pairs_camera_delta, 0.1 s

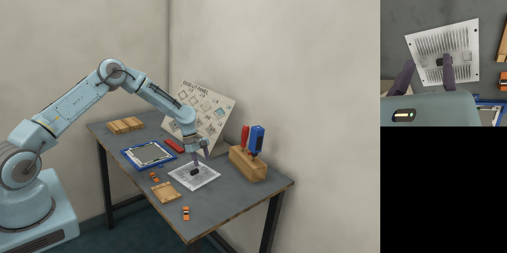R 29 149 1106, 25 96 12, -73 27 -63, 55. Base. Camera 1481, 4 -90 -43

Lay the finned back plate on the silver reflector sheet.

position x=-2 y=+2 z=+1 rotation rx=+0.2 ry=+0.0 rz=+0.0 | base forward=+0 left=+0 turn_left=+0.0
